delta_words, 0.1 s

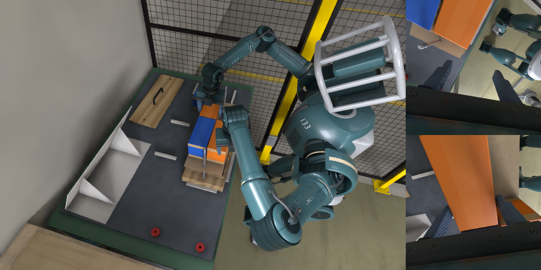R 42 749 707, 1 100 0, 96 -1 -28, 82. L 114 689 458, 8 99 10, 100 -8 -1, 78. Base. Camera 985, 1 79 61, 100 -1 0

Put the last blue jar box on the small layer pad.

R up 23 away 1 cw 1 L right 0 B500500500
